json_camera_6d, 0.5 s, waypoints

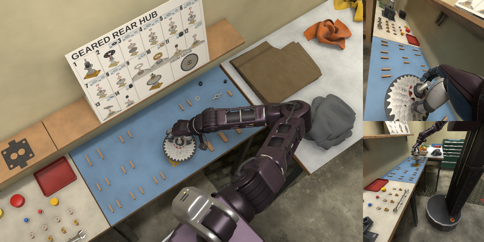R -6 72 1410, -4 48 88, -97 -23 8, 48, tips 12 8 105, 20 69 105, 5 69 105, -9 34 51, -18 34 46. Base. Camera 2256, -1 -40 -92
{"arm": {"position": [-0.006, 0.072, 1.410], "rotation": [-0.243, 0.846, -0.475, -0.969, -0.232, 0.083], "gripper": 0.048, "thumb": [0.012, 0.008, 0.105], "index": [0.020, 0.069, 0.105], "middle": [0.005, 0.069, 0.105], "ring": [-0.009, 0.034, 0.051], "little": [-0.018, 0.034, 0.046]}, "base": [0.000, 0.000, 0.000]}

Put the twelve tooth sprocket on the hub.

{"arm": {"position": [-0.006, 0.075, 1.413], "rotation": [-0.236, 0.878, -0.417, -0.972, -0.217, 0.093], "gripper": 0.033, "thumb": [0.013, 0.013, 0.104], "index": [0.019, 0.067, 0.105], "middle": [0.005, 0.066, 0.104], "ring": [-0.009, 0.034, 0.050], "little": [-0.018, 0.034, 0.046]}, "base": [0.000, 0.000, 0.000]}
